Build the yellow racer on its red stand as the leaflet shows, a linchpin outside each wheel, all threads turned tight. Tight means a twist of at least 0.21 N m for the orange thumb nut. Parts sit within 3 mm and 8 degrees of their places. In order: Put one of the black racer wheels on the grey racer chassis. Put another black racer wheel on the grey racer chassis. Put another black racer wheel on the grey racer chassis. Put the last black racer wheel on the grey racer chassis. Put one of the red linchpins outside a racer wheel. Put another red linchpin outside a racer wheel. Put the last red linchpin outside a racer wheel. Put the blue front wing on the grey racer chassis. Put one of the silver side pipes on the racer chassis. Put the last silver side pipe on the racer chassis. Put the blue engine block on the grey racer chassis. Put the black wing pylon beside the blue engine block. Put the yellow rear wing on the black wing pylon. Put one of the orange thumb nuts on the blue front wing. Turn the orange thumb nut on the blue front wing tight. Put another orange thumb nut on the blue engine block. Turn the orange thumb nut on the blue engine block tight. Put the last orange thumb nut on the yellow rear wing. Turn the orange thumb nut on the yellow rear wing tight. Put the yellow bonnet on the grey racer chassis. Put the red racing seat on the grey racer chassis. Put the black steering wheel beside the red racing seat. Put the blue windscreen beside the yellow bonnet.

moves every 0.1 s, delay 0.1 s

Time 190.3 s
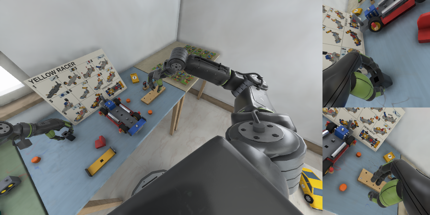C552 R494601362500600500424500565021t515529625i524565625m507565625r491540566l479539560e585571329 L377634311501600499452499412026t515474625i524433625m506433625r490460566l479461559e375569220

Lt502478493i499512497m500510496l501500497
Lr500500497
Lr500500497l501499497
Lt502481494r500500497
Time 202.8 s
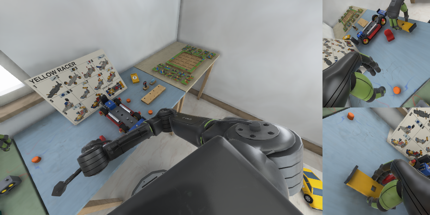C552 R428630284499600500424499565038t514517625i524570625m506570625r490543556l478542551e507599315 L353601280500600500420500440034t516478625i524428626m506428625r490460566l478461560e373556208

R490471550499499500500t501507499i499497500m500497499e506478523
R489476558t500506499i500498499m500498499r500500501l501499501e510479522
R488479562499499501500t500504499i500498499r500499503l501499502e510480520
R488480563499499501500i500499500m500499500r500499504l501499503e508479517
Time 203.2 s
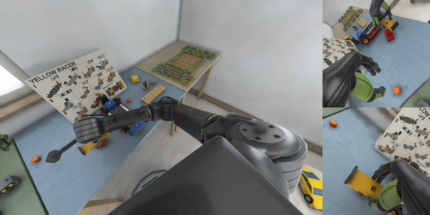C552 R424619307500600499423500564039t514517625i524571625m506571625r490543557l478541551e511590325 L353601281500600500420500440034t516478625i524428626m506428625r490460566l478461560e373556207

R488481564499499500500t500506499i500497499m500497499r500499503l500499503
R487480566499499501500t501511499i499494499m500495499r500500501l500500501
R487482565t501512499m500493498r500501498l500501499
R488483563500499501500t501513498i499494499l500501498
